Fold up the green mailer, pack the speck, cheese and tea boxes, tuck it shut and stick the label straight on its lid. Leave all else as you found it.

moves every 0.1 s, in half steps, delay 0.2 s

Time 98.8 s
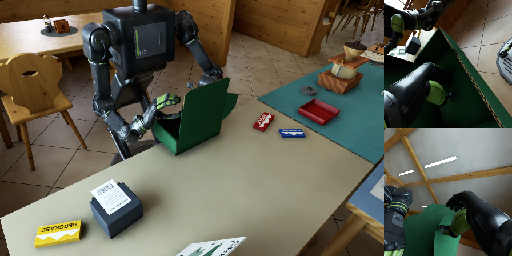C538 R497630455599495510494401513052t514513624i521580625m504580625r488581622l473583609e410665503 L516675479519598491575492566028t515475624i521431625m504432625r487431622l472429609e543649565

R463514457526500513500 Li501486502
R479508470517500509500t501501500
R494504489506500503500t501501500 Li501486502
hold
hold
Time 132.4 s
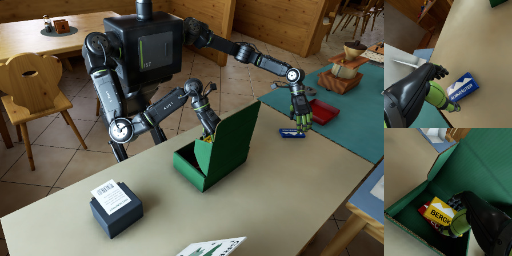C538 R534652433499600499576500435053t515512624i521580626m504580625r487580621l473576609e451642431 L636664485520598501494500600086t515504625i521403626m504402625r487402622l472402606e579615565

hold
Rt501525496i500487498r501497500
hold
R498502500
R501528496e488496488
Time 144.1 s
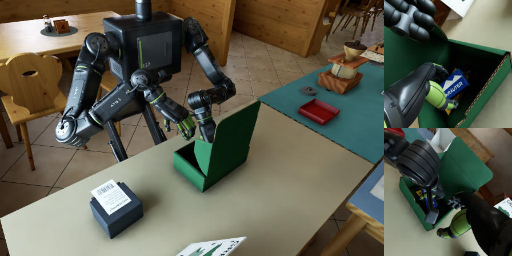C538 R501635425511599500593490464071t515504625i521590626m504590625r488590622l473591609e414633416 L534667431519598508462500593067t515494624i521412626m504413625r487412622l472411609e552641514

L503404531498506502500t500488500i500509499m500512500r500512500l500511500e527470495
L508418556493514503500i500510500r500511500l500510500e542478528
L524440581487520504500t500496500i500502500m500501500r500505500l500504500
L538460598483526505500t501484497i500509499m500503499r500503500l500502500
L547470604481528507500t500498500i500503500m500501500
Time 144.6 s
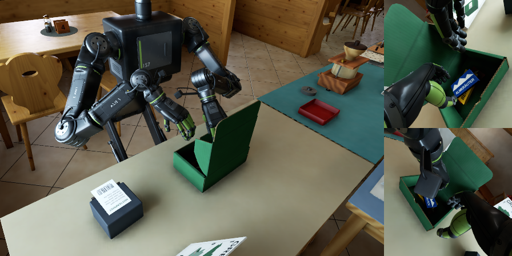C538 R501635425511599500593490464071t515504625i521590626m504590625r488590622l473591609e413633416 L534648436518598504467503594048t515485625i521420625m504423625r487422622l473420609e557635513

L553470601480528509500t501483497i499511499m500507499r500501500
L565468580479524515500t499506501i500500501m500501501
R502492500t500505500i500495500m500494500r500494500l500495501 L577468556478520519500
R516460501494502497500t500511500i500489500m500488500r500488500l500488500 L592470518480516523500
R530424501491506494500t500511500i500489500m500488500r500488500 L602472483483512527500
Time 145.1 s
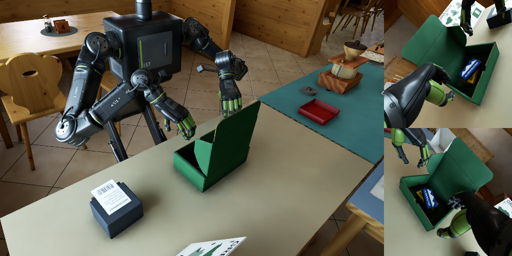C538 R501635426511599500593490464071t515504625i521590626m504590625r488590622l473591609e413633416 L549638462507598480491521597033t515475623i521428625m504426625r487424622l473422609e571632552

R540408501491508494500t500510500i500489500m500488500r500488500 L599480454485512530500
R547410500491510492500t500510500i500489500m500495500r500495500l499498499e588446475 L588488436483514527500
R551414499494514489500t500509500i500494500m500494500r500495500l500494500e576430475 L565500418484518522500
R555418498496516487500t500503500i500495500m500496500r500496500e570432482 L543506406485522516500
R562430497500518486500i500498500m500499500e572450496 L522510398486526512500
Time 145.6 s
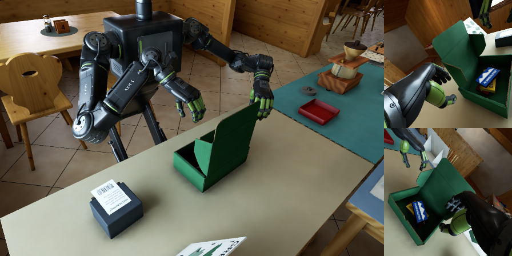C538 R510617425515599493590483460042t515517625i521574626m504574626r488574622l473578609e431624410 L572632454482593467497533594041t515481624i521426626m504425625r487424622l473422609e574626561

R568442496507522483500t500507498i500494499m500498499 L504510397486528512500
R566456495511524482500t500501500i500499500m500499500 L479510409488528512500
R560466496512524480500t500508498i500497499m500497499 L460504426490528512500
R555472498512526478500t500499500i500503500m500499500 L445500442492528513500
R556476496514526478500t500499500 L440498449494526513500
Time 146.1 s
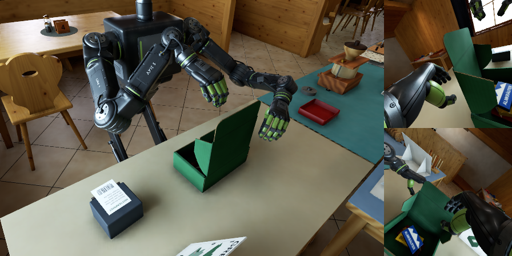C538 R531599424528596493576473441029t515525624i521568625m504570625r488571622l473573609e450611410 L576635426458583463515547587041t515481624i521426626m504425625r487424622l473422609e571628531

R559480486514524480500e529482509 L439498453496522513500
R559486478511520482500e513464496 L439498453496522511500
R536508468508512487500e488480488 L437498454498522512500
R511526461503504494500e474504487 L440498461498518512500
R497522473 L459496477499510506500
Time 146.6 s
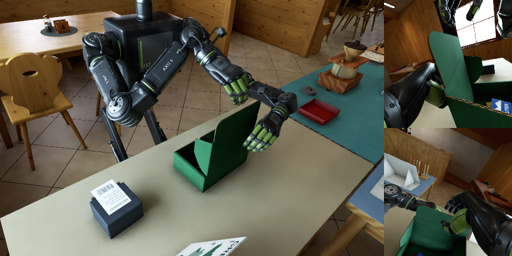C538 R546594421542591496557470424031t515524624i521570625m504569625r488571622l473573609e459606413 L561635413442575469527554580041t515481624i521426626m504425625r487424622l473422609e563625510

hold
L499496504500500500500
hold
hold
hold
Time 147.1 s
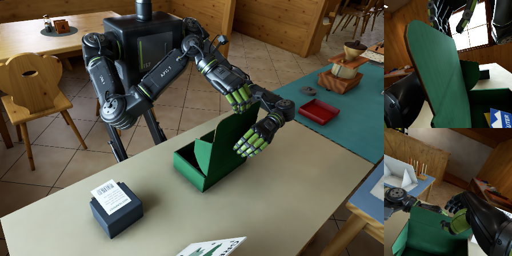C538 R548598416544590497555470422031t515524624i521570625m504569625r488571622l473573609e456607411 L553635407435572474531556577041t515481624i521426626m504425625r487424622l473422609e559622502

hold
R496498499 L496498501
R494498499 L496498501
R496498501
hold
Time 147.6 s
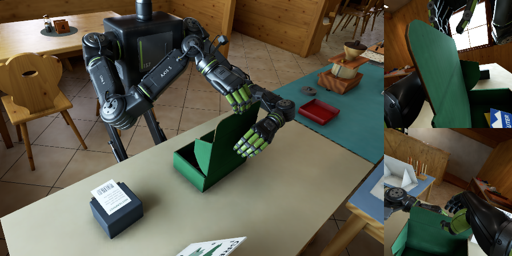C538 R547598415544590497555470422031t515524624i521570625m504569625r488571622l473573609e455607411 L553635407435572474531556577041t515481624i521426626m504425625r487424622l473422609e559622502

hold
R506508503t500502500i500499500r500496500l499496500 L497496506
R510520502498500498500t501515497i499492499m500496499 L497496508
R512526502t500503500i500498500m500499500 L497498508
R512524502498500498500t501516496i500491498m500495499l500499500
R508514501t499495502i500501501m500499501
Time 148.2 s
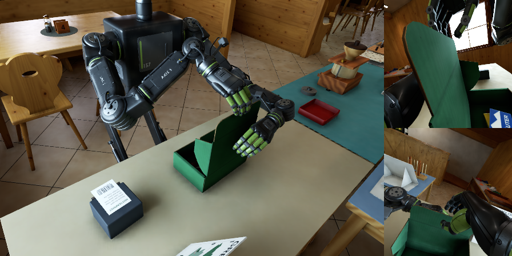C538 R549601415545589496555469423026t515528624i521568625m504569625r488568622l472570609e455609412 L552634408435572474531556577041t515481624i521426626m504425625r487424622l473422609e559622503

R500504500t500508498i500495499m500498500
Rt499491502i500503501m500500501
Rt500495501r500497500l500497500
Rt500500501i500499500m500499500
Rt500498501i500501501m500499500
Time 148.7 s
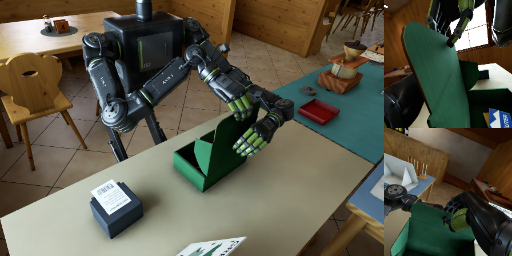C538 R550604415546589496555468423013t515536622i521562624m504565625r488567622l472569609e455611412 L552635408435572474531556577041t515481624i521426626m504425625r487424622l473422609e559623503

Rt501510498i500495499m500497499
Rt500500501i500498500m500496500r500498500l500498500
Rt501509497i500495498m500497499 L498498502
Rt499497501i500500501m500498501
Rt500509497i500496499m500498499
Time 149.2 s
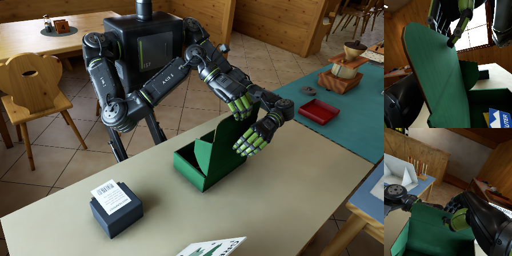C538 R550604415546589496555468423011t516536623i521561625m504563625r488563622l472566609e455611412 L552635408435572474531556577041t515481624i521426626m504425625r487424622l473422609e559623503

Rt501516494i499492497m500496498r499497500l500497500
R500500502t503528487i499485494m500492496
Rt503525487i499486494r500495500l500495500
Rt503521489l501498500
Rt504523487i500484493m501493497r501494498l501497499
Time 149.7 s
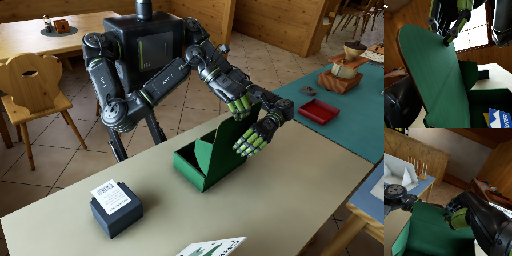C538 R551605415546589496555468423000t515545621i520557624m504558623r487560622l472563609e455612412 L552635408435572474531556577041t515481624i521426626m504425625r487424622l473422609e559623503

R498498502t504525485i500482492r501493497l501496499
Rt504526485i499481492m501492497l501497499
Rm500492497r500495498
hold
R498500502t505527485
R495500503498500500500
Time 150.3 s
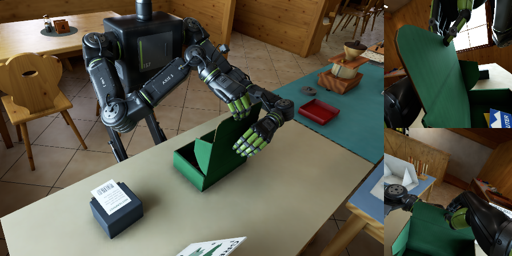C538 R550605415546589496555468423000t515545621i516557624m504557623r488557622l472561609e455612412 L552635408435572474531556577041t515481624i521426626m504425625r487424622l473422609e559623503

R485502516487496492500 L497498504
R472506530479490482500i504480491l500498500 L495496505
R466510535473488479500 L493496507
R468514533471492479500 L493496507
R472518530471494479500t504525485i504478490m501492496l500498500 L495498507
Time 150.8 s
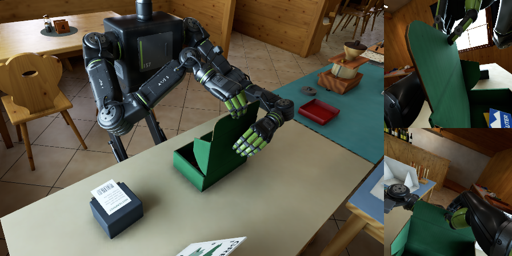C538 R548605418552585490556458429000t515546621i516557624m503557624r487557621l472561609e450615412 L552635408435572474531556577041t515481624i521426626m504425625r487424622l473422609e559623504

R475524528471494479500e452538506 L495498505
R475530526471494481500 L493498505498500498500
R480536523471496481500t502523487i502477489l501498500 L493498505
R484540520471498481500 L495498505500500498500
R487544516473498481500t503524486i501479491m501492497r501496499 L497498504500500498500
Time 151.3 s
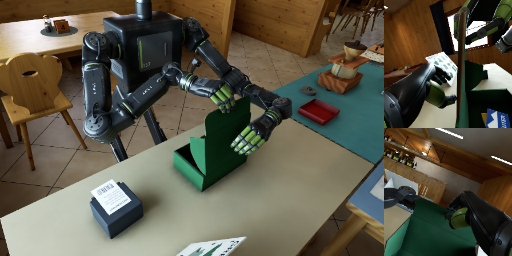C538 R541607425569567473548429449000t517548620i518559625m504557624r487555621l472558609e438625412 L551634410436572474532556577041t515481624i521426626m504425625r487424622l473422609e559625505

R491548515473498481500 L497500504
R494552511471498483500e459540525 L497500504498500498500
R499552508471498483500e465534524 L497498504
R501552504473500481500e471532525 L499500504
R504546503473500479500e481528525 L499498504
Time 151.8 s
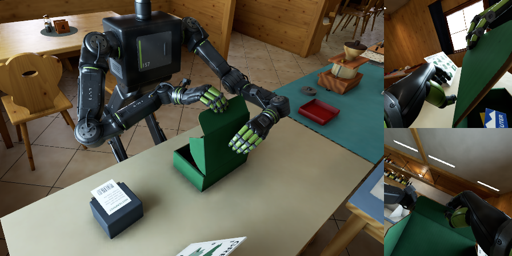C538 R536612430581540458532409473000t519552618i522562626m505560625r488557622l472559609e426636418 L549634411438573473533556576041t515481624i521426626m504425625r487424622l473422609e560626507

R504538503473500479500e490520521
R504534503473500481500
R503532505473500481500t502524484i498478491r501493497l500498499
R506532503478500484500 L499498504
R506530503486500489500t501521487i497480492m500491496l500499500 L499498504498500498500
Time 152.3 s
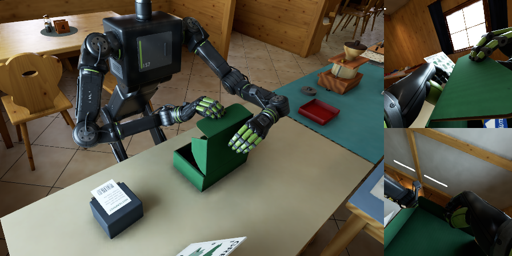C538 R536620430587511451512401500000t519549620i522561626m505560625r487558622l472558609e421642423 L549634411438574473533556576041t515481624i521426626m504425625r487424622l473422609e560627508

R502522502493500495500t499515492i496485494m500493497r500495498l500501500
R497514504t499510495i498490497m500495498r500496498 L497498504
R494512501t500504498i501496499m500498499r500498499l500500499
R491512503t501500500i503501500m500501500r501501500l500501500 L495498503
R487514506504498503500t501498500i502503500m500503500r501503500l500503500 L493498507499502496500
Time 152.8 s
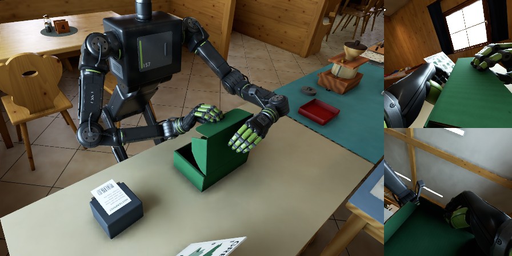C538 R536625430587495451502401513000t518547621i521561625m505560625r487559622l473557609e423643424 L549634412438574473533556576041t515481624i521426626m504425625r487424622l473422609e560628508

R482516511505498505500t500501499i501500500m500500499r501500500l500501500 L488498510497502493500
R478520519507496507500t500499499i501501499m500501499r500500499l500502500 L485500514495502491500
R476524522506494511500t499491501i501504499m500504499r500506499l500508500 L485500516495500491500
R472528523508494514500t498483503i499507499m500507499r500508499l500509501 L483500515496500489500
R471530525510492514500t497483503i498506499m500506499r500506498l500509500 L481502517496502489500
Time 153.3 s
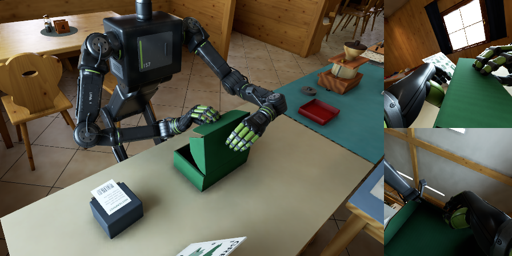C538 R534628432588499452505401511004t519546620i524565626m505565626r488563623l473559609e419644425 L547634413441576472536556575041t515481624i521426626m504425625r487424622l473422609e560629511

R471532525510492514500t497486502i497506499m500505499r500505498l500508500 L480504519496502489500
R473532524510492514500t498491502i497504500m500503500 L483504517496500489500
R483522515t499495501i498502501r500500499 L490502510
Ri499498501m499498500r500497499 L497500506498500498500
Ri500496500m499496499r500495499
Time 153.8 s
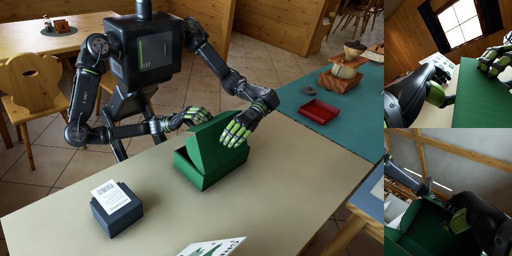C538 R526637439590514459517402504036t516525624i521575625m504577625r488576621l473573609e410644426 L543636418449581469543554572041t515481624i521426626m504425625r487424622l473422609e561633516

Rm499495499r500494500
Ri501496500m500495499r500493500
Rm500495499r500493500
Ri500499500m500495500r500493500
Rr500493499
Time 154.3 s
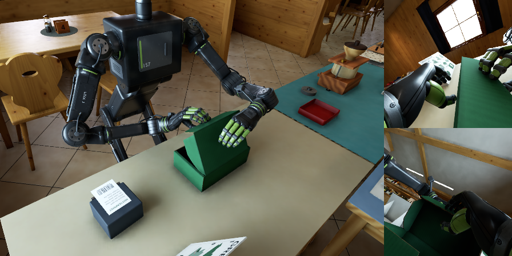C538 R525638440590515460518402503035t515523624i521572625m504576625r488575621l473574609e409644426 L543636418450581469543554572041t515481624i521426626m504425625r487424622l473422609e561634517

Rm500496500
Rr500493499
hold
hold
hold
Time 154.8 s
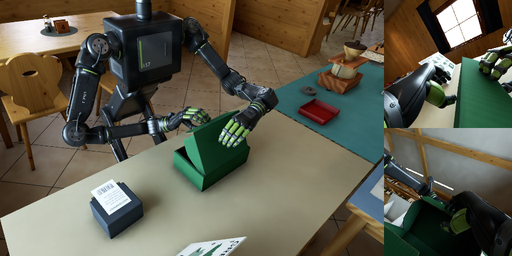C538 R525638440590515460518402503033t515523624i521571625m504573625r488572622l473574609e409644426 L543636418450581469543554572041t515481624i521426626m504425625r487424622l473422609e561634517

R490520512505498507500t500494500i500505500m501504500r500500499l500505500 L488504510497504495500
R479536525510498514500t500493500i500506500m501506500r500502499l500506500 L478510519496506489500
R479542527511496516500i500506500m501508500r500502499l500506500 L478512523496504487500
R486538522510494514500m500503500r500501499e488498500 L480512521496502489500t501500500
R491538517510494514500 L485514518495498491500
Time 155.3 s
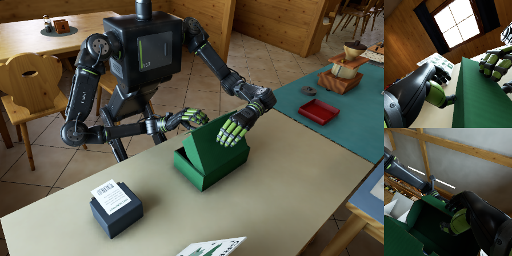C538 R524641442590519461521402502038t515521624i521573625m504573625r487574622l473576609e407644427 L541637419452582468546554570041t514481624i521426626m504425625r487424622l473422609e561635519

R494534511508494512500r500499500 L487514514495496493500e502510525
R497532508508492512500r500499501 L488512512495498493500t504502501
R497530504508492512500 L488512512495498493500
R498528502508492512500r500500501 L488514512497496493500t504502501
R498526502508494512500r500501501 L490514512497496493500t505502501
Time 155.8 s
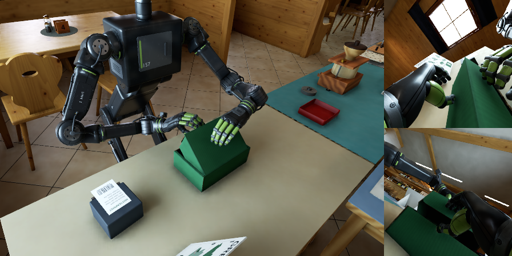C538 R520652447589533468533406495046t515516624i521578625m504578625r487577621l473580609e404643428 L537641424461585464551552568040t513480624i521426626m504425625r487424622l473422609e561638525

R500524502508494512500r500502501 L490514510495496493500
R500526502506494511500r500503501 L490516510495496493500t506503500
R500526502506494509500r500504501 L490518510497496493500
R495522503506494509500r500504501 L492518509497496493500t506504500
R477498506505496507500l498501501 L492518511495496493500
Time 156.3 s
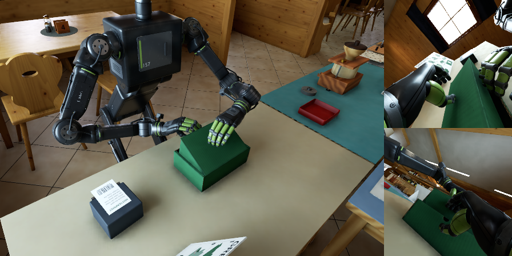C538 R518659449587543475542410491046t515516624i521578625m504578625r488576621l474580609e402642427 L535644426468586459553552568039t513480625i521426626m504425625r487424622l473422609e560641530

R458470507507500507500l497501501 L490516510495496493500t505506501
R455456492512504514500 L488518512495496493500
R462454475517506519500l499500500e462452473 L488516512495494493500t504507501
R469456468519506522500r500499499l501500499e471446469 L490516510497496495500
R473462471519506522500e477448472 L492516509497496495500t502505500
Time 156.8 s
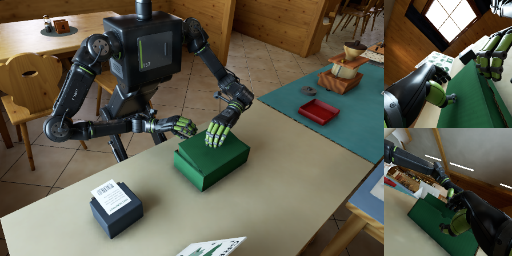C538 R512659450584551480549414486046t515516624i521578625m504578625r488579622l472581610e394637426 L533648427475586455554551567040t517480624i521426626m504425625r487424622l473422609e559644535

R485476483512504512500e485466483 L494518509495496495500t501504500
R495490495e495488495 L494518509497496495500t500503500
Re498500500 L497510508t499502500
Lt499502500
L500504502500500500500
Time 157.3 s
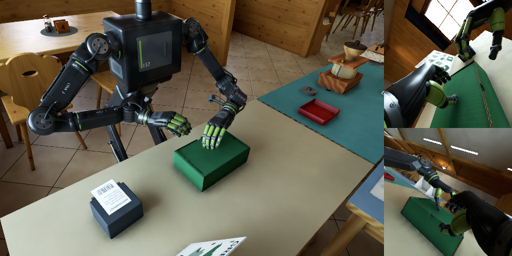C538 R505650443574566484560425472047t515516624i521578625m504578625r488579621l473580609e389627420 L531653430482585451554550568043t518483624i521426626m504425625r487424622l473422609e557647539

L500504500
Lt500504501
hold
R502500502
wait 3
R502476476499484504500t500510500i500490500m500489500r500489500l500494500 L500490498
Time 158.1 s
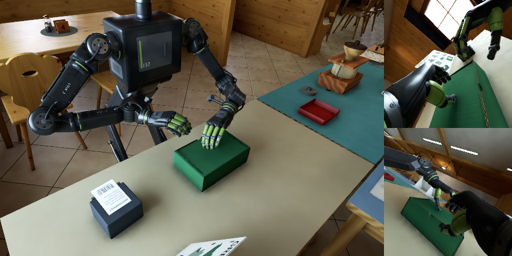C538 R505650444574565484560425472047t515516624i521578625m504578625r488579621l473581609e389628420 L531653430483585451554550568041t515481624i521426626m504425625r487424622l473422609e557647540

R503452450499470506500t500510499i500495500m500497500r500494500 L500476498t500497501i500505500m500505500r500505500l500504500
R499442437497466506500t500503500m500497500r500497500 L500464500t500495500
R493442436497466506500t500503500i500496500m500496500r500496500l500494500 L501464504t499493500l500504500
R488446439497468504500t501511498i500492499m500494499r500496500 L510472510502500500500t500490498i500505499m500503499l500502500
R488454443495470503500t500503500i500496500m500496500 L516482515504502501500t500498500i500500499m500501500
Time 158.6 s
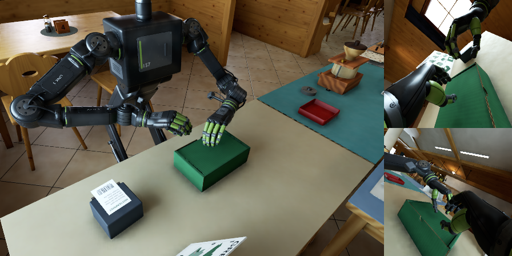C538 R505641434573568498567427487034t515524624i521572625m504573625r488572621l473575609e384614416 L531649430483585451554550568035t516479625i521430626m504429625r487428622l472426609e558646539

R482464442497474504500t500510498i500494499m500497499 L519488518506504501500i500499500
R468468438498478502500t499496501i500501500m500499500e478520523 L521492518506504499500t500503500m500499500
R458474438498482500500e478510519 L521494518506502499500
R442482439499490496500i500503501m500501501e471504525 L523494520508502501500
R427500441499498496500 L527494521508504501500
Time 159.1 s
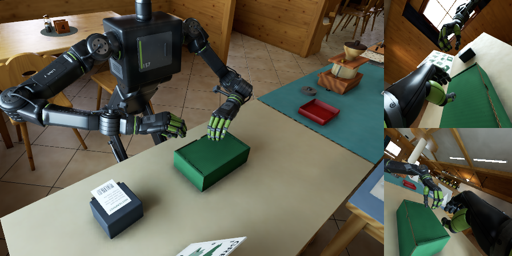C538 R499631417570570514570429506020t515531623i521565625m504567625r488568621l473570609e376610419 L536645434482588455555547569031t515476625i521430626m504430625r487429622l472427609e562642539

R418514445497504491500 L524494523508504501500
R417522453498508487500 L524494523508504501500
R419528462498510487500 L525496521508504499500
R424532468496510487500e468514543 L523496518508502499500
R426538473497512485500e472538554 L525496521508502501500
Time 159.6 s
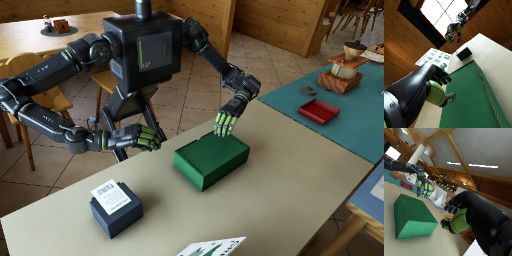C538 R479633402575565513565424506026t515527624i521567626m504568626r488568621l473570609e366608428 L542644439479590463557542571032t515477624i521430626m504430625r487429622l472427609e565639542

R419544474497516483500 L526496523508504501500
R415550477497518481500 L526498523508504499500
R416554483497520481500 L526498523508504499500
R419558488499522482500 L526496523508504501500
R421560490500522480500 L526496523508502501500
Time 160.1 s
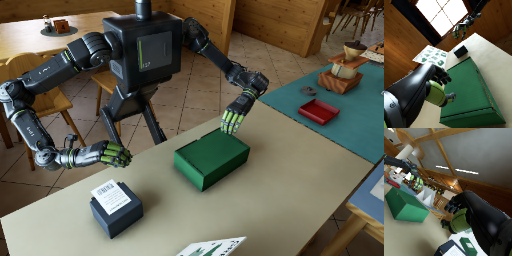C538 R459642394584554501554416502026t515527624i521567626m504568626r488568621l473570609e358617443 L548644444478593470559537572032t515477624i521430626m504430625r487429622l472427609e568635543

R422562492498524479500 L526498523508502501500
R424564495499524482500 L527500521508504499500
R445548499500518486500 L520498516506504499500
R480522500 L509498508
hold
